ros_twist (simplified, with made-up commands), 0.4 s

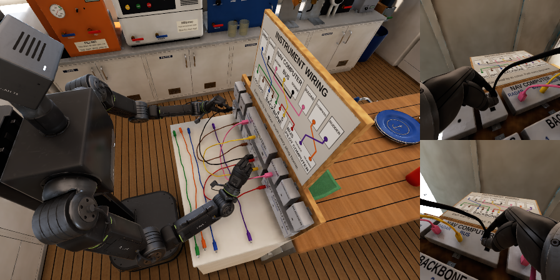R 582 -53 976, 76 65 0, 1 -1 100, 5, tips 12 27 104, 13 50 106, 6 38 52, -8 36 46, -18 35 43. L 583 216 975, 75 -66 0, 0 0 -100, 4, tips 13 -28 104, 13 -52 106, 5 -38 52, -8 -36 47, -18 -35 42. Base. Camera 353 -406 1661, 13 56 -82, 97 -24 -1

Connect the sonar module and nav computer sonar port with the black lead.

right_twist: {linear: {x: 0.043, y: 0.002, z: -0.002}, angular: {x: 0.07, y: 0.02, z: -0.05}}
right_gripper: {position: 0.000}
right_thumb: {thumb_x: 0.003, thumb_y: 0.002, thumb_z: 0.001}
right_index: {index_x: 0.000, index_y: 0.000, index_z: 0.000}
right_middle: {middle_x: 0.000, middle_y: 0.000, middle_z: 0.000}
right_ring: {ring_x: 0.000, ring_y: 0.000, ring_z: 0.000}
right_little: {little_x: 0.000, little_y: 0.000, little_z: 0.000}
left_twist: {linear: {x: 0.043, y: -0.001, z: -0.003}, angular: {x: -0.01, y: -0.03, z: -0.01}}
left_gripper: {position: 0.000}
left_thumb: {thumb_x: -0.005, thumb_y: -0.002, thumb_z: 0.000}
left_index: {index_x: 0.000, index_y: 0.000, index_z: 0.000}
left_middle: {middle_x: 0.000, middle_y: 0.000, middle_z: 0.000}
left_ring: {ring_x: 0.000, ring_y: 0.000, ring_z: 0.000}
left_little: {little_x: 0.000, little_y: 0.000, little_z: 0.000}
cmd_vel: {linear: {x: 0.000, y: 0.000}, angular: {z: 0.000}}
